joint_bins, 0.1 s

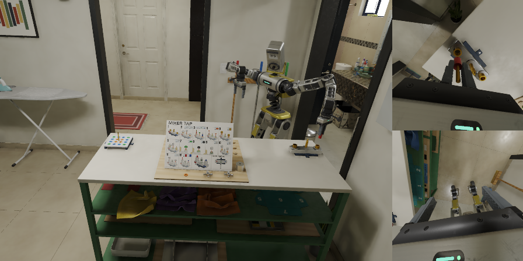R joints 108 13 -87 90 108 -97 79, 404 9 264, 0 0 -100, 0 -100 0, 110. L joints 41 126 -72 86 120 -69 57, 147 668 162, 0 0 -100, 99 13 0, 19. Torso joints 446. Base. Camera 1605 1726 927, -38 -81 -44, -91 41 3

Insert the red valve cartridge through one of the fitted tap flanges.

128 128 128 128 128 128 128 255 129 125 122 128 127 134 129 25 128 128 128 128
